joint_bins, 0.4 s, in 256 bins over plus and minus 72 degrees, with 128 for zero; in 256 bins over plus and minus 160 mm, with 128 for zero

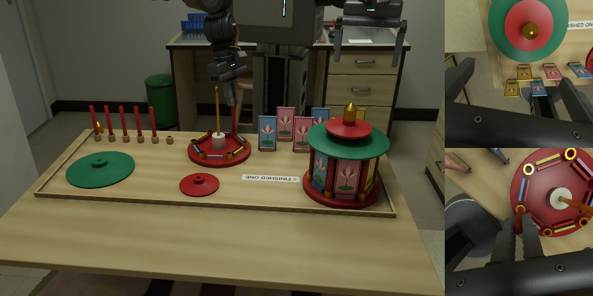R joints 100 4 -100 101 -69 3 -62, 477 31 141, 7 19 -98, 94 -35 0, 11. L joints 134 33 -135 82 -78 38 128, 564 386 325, 0 0 -100, 0 -100 0, 110. Torso joints 695. Base. Camera 1472 455 595, -79 -37 -49, -40 91 -4

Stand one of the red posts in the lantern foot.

126 128 127 128 129 126 127 0 128 128 128 128 128 128 128 255 128 128 128 128
